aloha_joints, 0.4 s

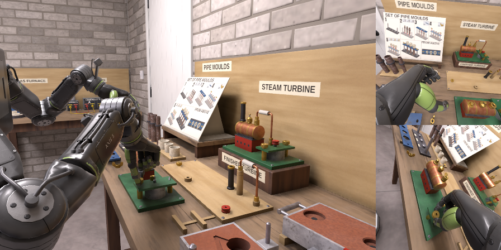R joints 34 42 -39 124 52 -78 10, 417 -120 921, 1 0 -100, 70 72 0, 5, tips 10 32 125, 20 60 126, 7 44 70, -9 40 63, -22 41 56. L joints 30 54 -17 134 49 -79 84, 457 189 1058, 23 -60 -77, -93 -36 0, 62, tips 15 -8 124, 21 -85 125, 4 -86 126, -13 -86 122, -28 -88 109. Torso joints 440. Camera 252 -819 1196, 40 90 -18, 91 -41 -1
[0.525, 0.935, -0.304, 2.339, 0.860, -1.372, 1.470, 0.65, 0.015, -0.008, 0.124, 0.021, -0.085, 0.125, 0.004, -0.086, 0.126, -0.013, -0.086, 0.122, -0.028, -0.088, 0.109, 0.592, 0.735, -0.682, 2.163, 0.912, -1.358, 0.173, 0.05, 0.010, 0.032, 0.125, 0.020, 0.060, 0.126, 0.007, 0.044, 0.070, -0.009, 0.040, 0.063, -0.022, 0.041, 0.056, 0.440]

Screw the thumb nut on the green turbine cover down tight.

[0.525, 0.935, -0.304, 2.340, 0.860, -1.372, 1.471, 0.65, 0.015, -0.008, 0.124, 0.021, -0.085, 0.125, 0.004, -0.086, 0.126, -0.013, -0.086, 0.122, -0.027, -0.087, 0.109, 0.591, 0.735, -0.682, 2.164, 0.912, -1.359, 0.174, 0.08, 0.017, 0.028, 0.125, 0.016, 0.064, 0.126, 0.007, 0.044, 0.069, -0.009, 0.040, 0.063, -0.021, 0.041, 0.057, 0.440]
